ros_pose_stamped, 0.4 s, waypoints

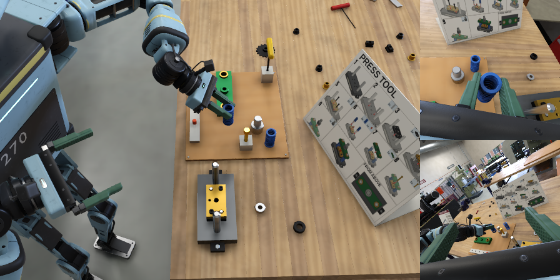R 410 -86 454, 56 83 -9, 77 -55 -33, 110. L 515 322 185, 80 9 -59, 11 -99 0, 31. Base. Camera 771 -382 1102, -24 52 -82, 93 38 -3
right_pose: {position: {x: 0.4100, y: -0.0862, z: 0.4542}, orientation: {x: -0.701, y: -0.235, z: -0.533, w: 0.411}}
right_gripper: {position: 0.1100}
left_pose: {position: {x: 0.5146, y: 0.3221, z: 0.1847}, orientation: {x: -0.891, y: -0.049, z: -0.451, w: 0.024}}
left_gripper: {position: 0.0306}
base: {forward: 0.0000, left: 0.0000, turn_left: 0.000}

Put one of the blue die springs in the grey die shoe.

right_pose: {position: {x: 0.4099, y: -0.0864, z: 0.4544}, orientation: {x: -0.701, y: -0.235, z: -0.533, w: 0.411}}
left_pose: {position: {x: 0.5326, y: 0.1723, z: 0.1930}, orientation: {x: -0.889, y: 0.068, z: -0.452, w: -0.036}}
left_gripper: {position: 0.0000}
base: {forward: -0.0001, left: 0.0002, turn_left: 0.000}
